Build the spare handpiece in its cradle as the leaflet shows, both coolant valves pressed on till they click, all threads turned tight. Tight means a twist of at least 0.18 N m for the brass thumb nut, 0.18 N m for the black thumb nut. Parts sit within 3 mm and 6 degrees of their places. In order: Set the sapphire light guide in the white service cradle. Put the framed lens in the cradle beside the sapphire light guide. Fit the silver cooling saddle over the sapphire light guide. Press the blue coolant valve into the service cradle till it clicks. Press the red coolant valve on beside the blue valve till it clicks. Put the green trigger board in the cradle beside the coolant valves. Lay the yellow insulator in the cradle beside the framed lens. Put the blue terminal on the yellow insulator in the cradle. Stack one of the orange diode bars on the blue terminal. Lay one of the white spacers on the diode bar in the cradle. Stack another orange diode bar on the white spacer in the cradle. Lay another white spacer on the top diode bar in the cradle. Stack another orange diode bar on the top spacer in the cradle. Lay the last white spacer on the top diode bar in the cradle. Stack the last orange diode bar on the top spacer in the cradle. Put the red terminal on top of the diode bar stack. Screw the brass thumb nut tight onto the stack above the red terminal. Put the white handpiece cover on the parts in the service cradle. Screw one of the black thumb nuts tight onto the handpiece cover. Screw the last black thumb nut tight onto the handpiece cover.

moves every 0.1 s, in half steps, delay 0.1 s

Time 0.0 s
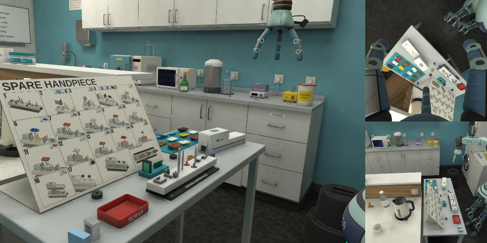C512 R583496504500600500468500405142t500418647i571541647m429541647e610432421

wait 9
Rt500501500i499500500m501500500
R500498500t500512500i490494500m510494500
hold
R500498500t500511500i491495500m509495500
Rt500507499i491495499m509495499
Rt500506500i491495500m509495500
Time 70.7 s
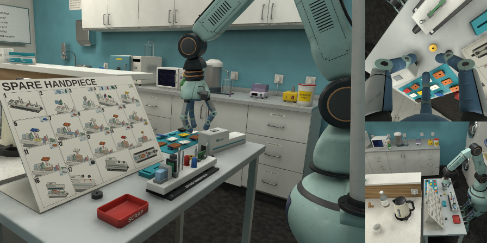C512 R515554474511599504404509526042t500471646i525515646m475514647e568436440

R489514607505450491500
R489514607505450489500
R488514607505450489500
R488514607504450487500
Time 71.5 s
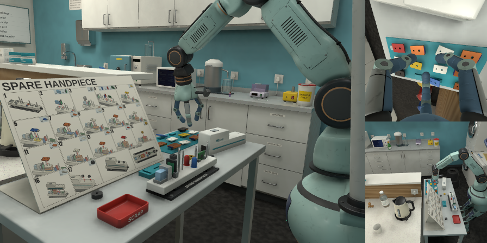C512 R511559523519596519416526452042t500471646i525515646m475514647e553451461

R488522597503456484500
R491540574501466488500
R494554548502478494500
R496550522501490498500
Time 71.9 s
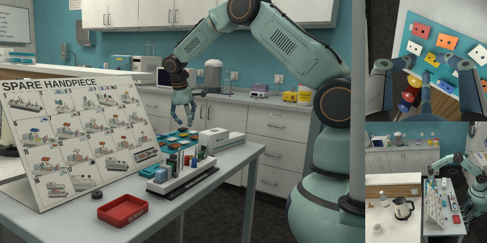C512 R509566542523594524436533430042t500471646i525515646m475514647e547462471

R498536506
R498518499502498501500
hold
hold
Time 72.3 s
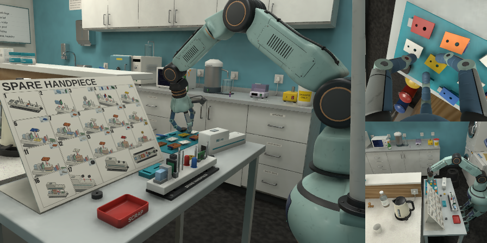C512 R509572544522594526439534428042t500471646i525515646m475514647e545467474

hold
R499508498
R497516497
R497520497498500499500
R497522497
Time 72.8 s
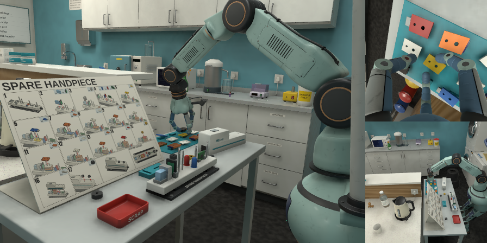C512 R508574543522594526439534429042t500471646i525515646m475514647e545468474

R499518498
R500508500
hold
Rt500504500i496498500m504498500
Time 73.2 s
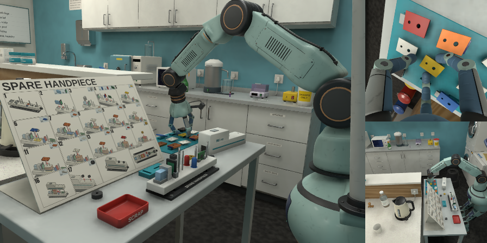C512 R508577543522594525439534428042t500471646i525514646m475514646e544470475

hold
Ri496498500m504498500
Rt500504500i496498500m504498500
Rt500504501i501500500m500500499
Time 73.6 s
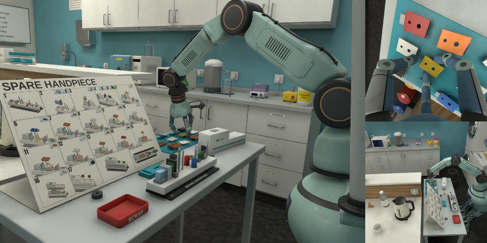C512 R508577543522594525439533428035t500475646i522513647m478513647e544470475

Ri501500500m500501500
Rt500500499i496498499m504498499
Rt500502498i491496497m508495497
Rt500502498m508495497
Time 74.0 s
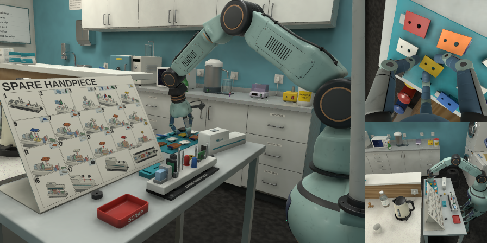C512 R508577543522594525439533428032t500478646i522512647m479512647e544470475

Rt500504499i491496497m509496497
hold
hold
hold
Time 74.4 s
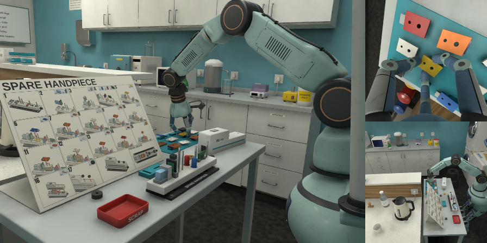C512 R508577543522594525439533428027t500481645i521509646m479509646e544470475

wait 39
R501490498
R501476496
R501456484
R499442466
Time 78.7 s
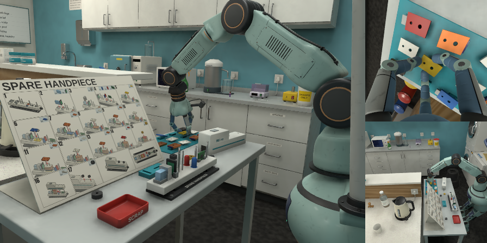C512 R508575543522594525439533428026t500482645i521509646m479509646e544468474

R497442441
R496454420500498500500
R496470405498496499500
R496482401
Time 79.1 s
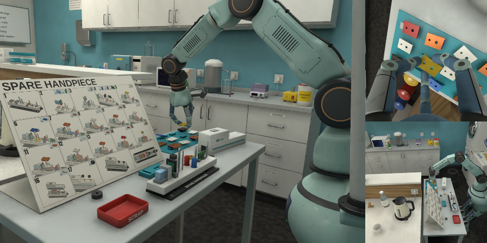C512 R508564533522594526439534428026t500482645i521509646m479509646e548457465

R494488398498498499500
R495488396498498499500
R497488397498498499500
R496488399498498499500
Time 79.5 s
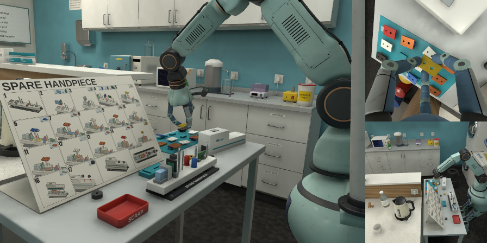C512 R507560511521594526441533427026t500482645i521509646m479509646e551449454

R496488399498498499500
R496488399498498499500
R494488398496498501500
R494490398496496501500
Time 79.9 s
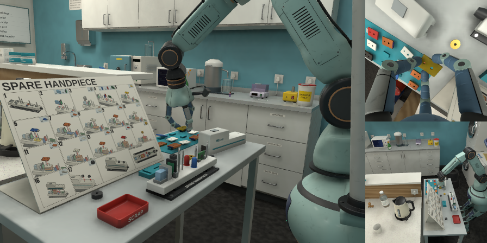C512 R506557486521594526442533425026t500482645i521509646m479509646e554443444

R495490396
R497488397498498499500
R497488397498498499500
R495488396498498499500
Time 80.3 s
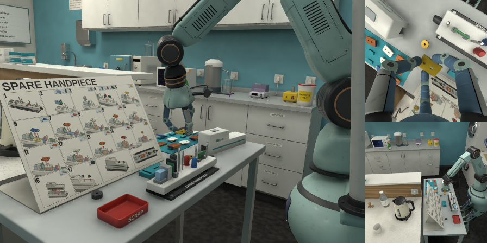C512 R505555464520595526444532424026t500482645i521509646m479509646e557439435

R495488396498498499500
R494490398498498501500
R495492409498498501500
R496496422496498499500
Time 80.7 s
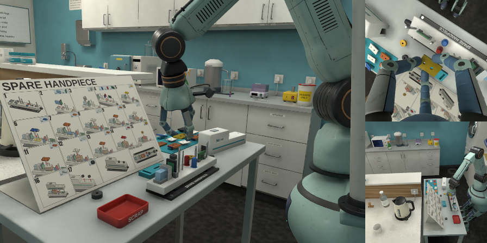C512 R504552442519595526445532423026t500482645i521509646m479509646e559438428

R497502447
R499508468
R500506487
hold
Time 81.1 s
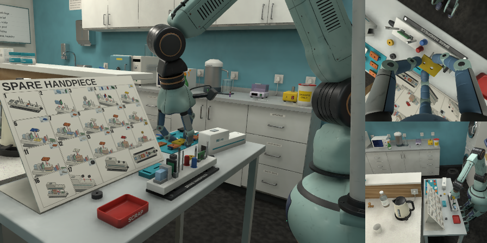C512 R503552430519595525446532422026t500482645i521509646m479509646e558438424

hold
hold
R500504500501498502500
R501508498
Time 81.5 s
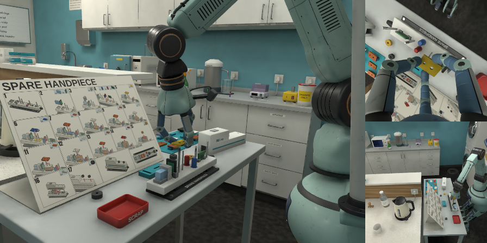C512 R503553429520595524446531422026t500482645i521509646m479509646e558438424

R501508498
R500506500
R499506502
R500506500
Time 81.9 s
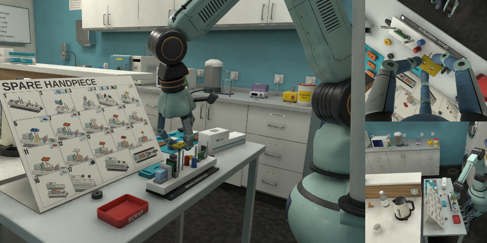C512 R503554429518595525447531421026t500482645i521509646m479509646e557438424

R500504500
R500504500
R500506500
R500508500
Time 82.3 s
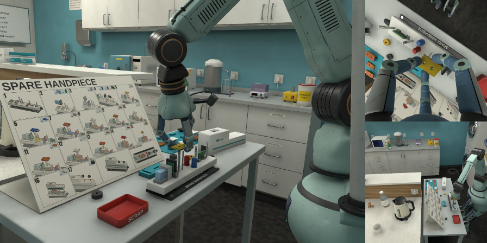C512 R503555429518595525447531421026t500482645i521509646m479509646e556439424

R500510500
R500510500
R500510500
R500508500
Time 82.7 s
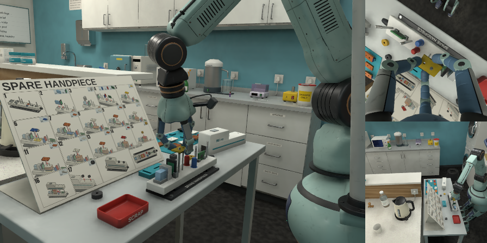C512 R503557429518595525447531421026t500482645i521509646m479509646e555439424

R500508500
R500506500
R500508500
R500510500
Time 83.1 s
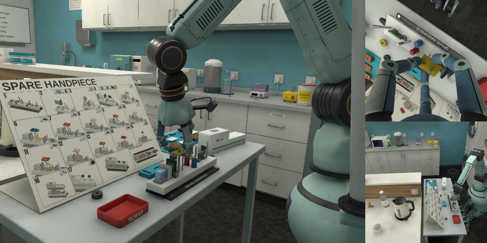C512 R503559429518595525447531421026t500482645i521509646m479509646e554440424

R500510500
R500510500
R500512500
R500512500
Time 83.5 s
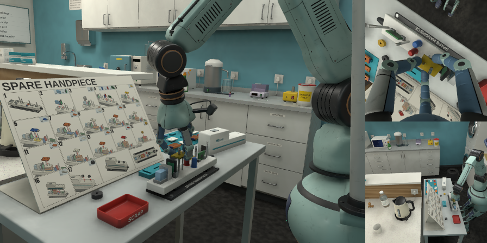C512 R503561429518595525447531421026t500482645i521509646m479509646e553441424

R500512500
R500510500
R500510500
R500510500
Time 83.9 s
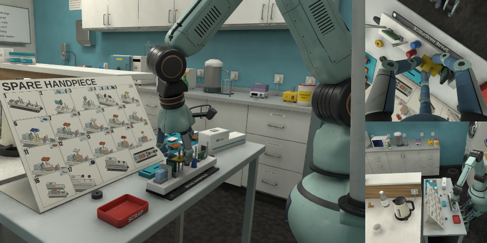C512 R503563429518595525447531421026t500482645i521509646m479509646e551442423

R498512499
R498512499
R500512500
R500512500
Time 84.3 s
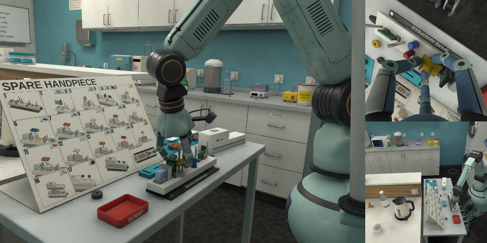C512 R503566429518595525447531421026t500482645i521509646m480508646e550443423

R500510500
R500510500
R500510500
R500508500
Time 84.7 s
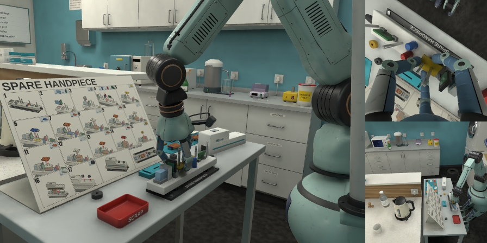C512 R503569429518595525447531421026t500482645i521509646m480508646e548444423

hold
R500502500
hold
hold
Rt500499500
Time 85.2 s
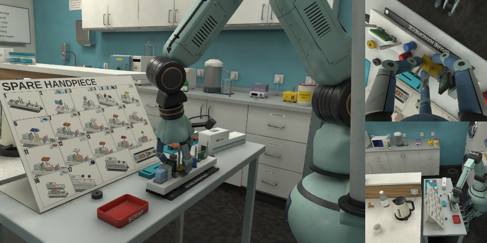C512 R503570429518595525447531421026t500482645i521509646m480508646e547444423

Rt500497500i494500498m505500498
R501500498t500493502i499503500m500503500
Rt500492501i502505500m497505500
Rt500493501i503505500m497506500
R498500499i503505500m497505500
Rt500498501i503504501m498504501
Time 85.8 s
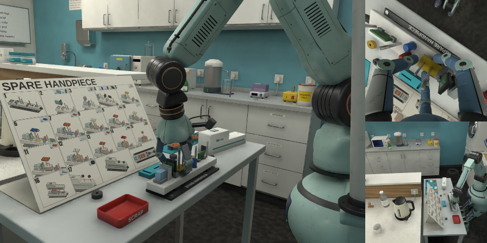C512 R503570429518595525447531421035t500474646i523512646m477511646e547444423

Rm498503501
R500502500i502503501m498503501
hold
hold
R500490500i502503501
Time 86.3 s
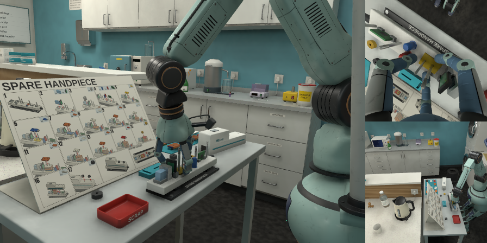C512 R503569429518595525447531421039t500472647i524514646m477514646e547444423

R500474500t500499500i503504501m496504501
R500446500i501501500m498501500
R499424502i500499500m500499500
R500422515499500502500
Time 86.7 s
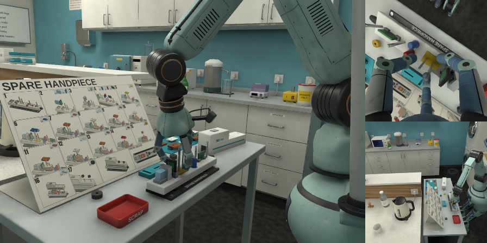C512 R503565429518595525447531421044t500471647i526516647m474516647e551442423

R497436532i499498500
R490464562498500501500
R485490585495498503500
R483506601495498503500
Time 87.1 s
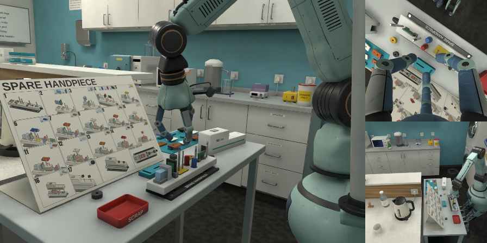C512 R502550436517596524446529421042t500471647i525515647m475515647e560437427

R484510606497498503500
R483512610497498503500
R483512608497496503500
R483512610496496505500
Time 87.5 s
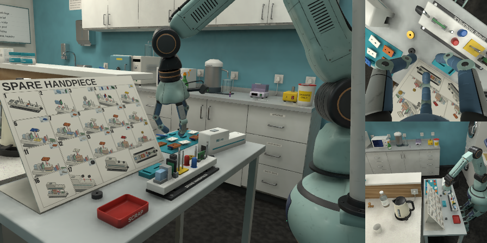C512 R499551455515597521447525419042t500471647i525514647m475515647e558439434

R483512608496498505500
R483512608496498505500
R481512607496496505500
R483512608496496505500
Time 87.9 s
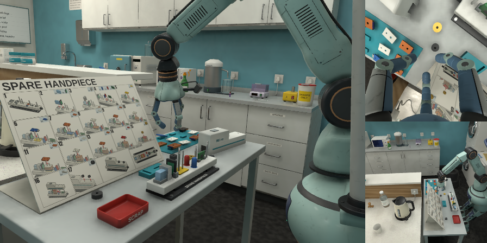C512 R495554478511598517448520417042t500471647i525514647m475515647e554443443

R484512606497498503500
R483512608497498503500
R481514607496498505500
R484514606496498505500
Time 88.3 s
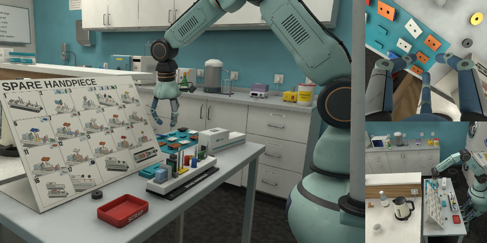C512 R491557502508599513449515415042t500471647i525514647m475515647e548451455

R484514606496498505500
R485518602496498505500
R486526592497498503500
R490544564499498504500
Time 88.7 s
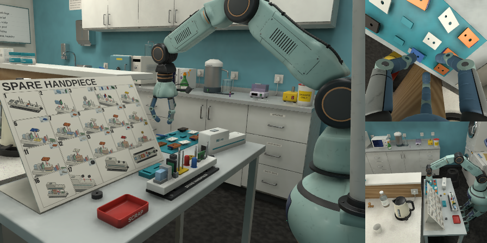C512 R487560528504600509450510414042t500471647i525514647m475515647e544464469

R493558538
R497552516
R499534504
R501518498500500500500
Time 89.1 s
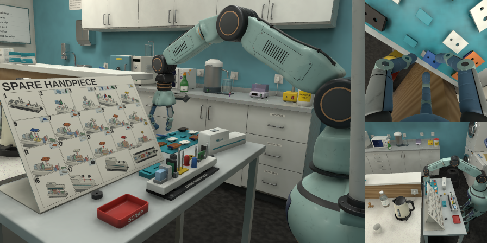C512 R486571538502600508451508413042t500471647i525514647m475515647e541474476

hold
hold
hold
R497506497
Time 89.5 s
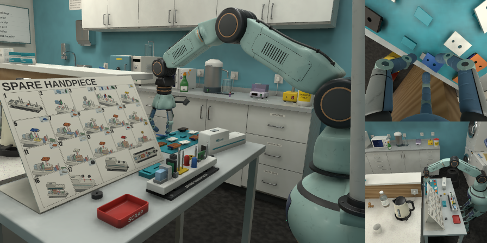C512 R486573538502600508451508413042t500471647i525514647m475515647e540475477

R495514496
R497520497
R499522498
R501516498
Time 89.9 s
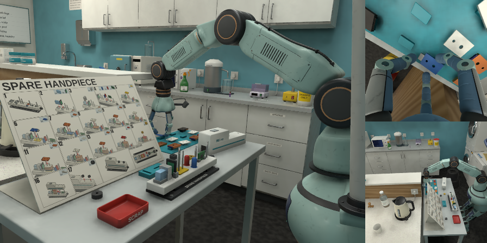C512 R485575537502600508451508413042t500471647i525514647m475515647e540476477

R500508500
hold
hold
Rt500506500i495497500m504497500
hold
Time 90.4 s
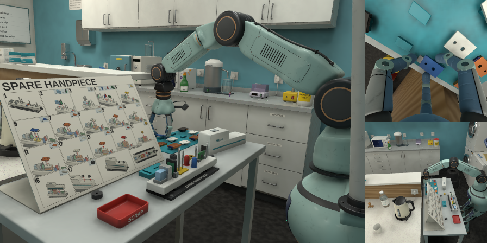C512 R485578537502600508451508413042t500471647i525514647m475515647e539477477

Rt500506500i495497500m504497500
Rt500505500i496497500m505497500
Rt500503499i496498498m504498498
Rt500505497i492496496m508496496
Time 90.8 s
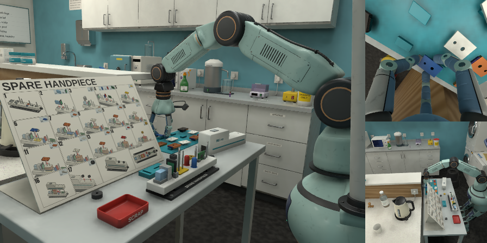C512 R485578537502600508451508413033t500477647i522512647m478512647e539477477

Rt500501500i496499499m504499499
Ri496500500m505499500
Ri495500500
Ri496500499m504500499
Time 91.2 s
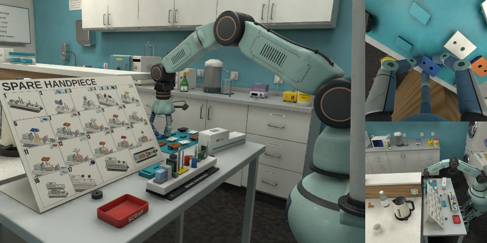C512 R485578537502600508451508413028t500481646i521510647m479510646e539477477

Rt500503499i492497497m507498497
R500498500t500504498i492497496m508497496
R500488500t500503498i493498497m506498497
R499474496i494499498m505499498
